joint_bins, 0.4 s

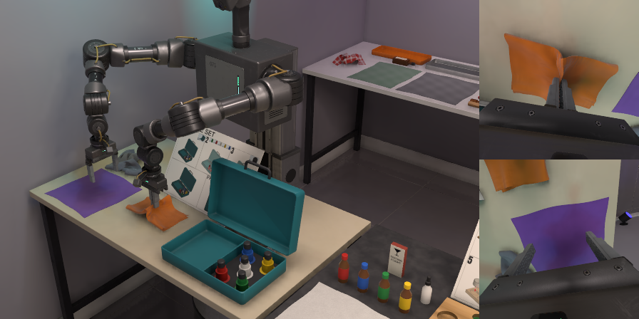R joints 98 29 -122 97 -61 3 -121, 532 -254 112, 0 0 -100, 99 12 0, 100. L joints 88 -9 -120 84 -60 1 9, 458 -32 46, 0 -1 -100, 10 -100 0, 4. Torso joints 792. Base. Camera 1457 1595 1230, -58 -67 -47, -75 66 -2

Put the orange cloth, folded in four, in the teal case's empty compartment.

128 128 128 128 128 128 128 231 144 134 140 141 118 137 133 13 128 128 128 128
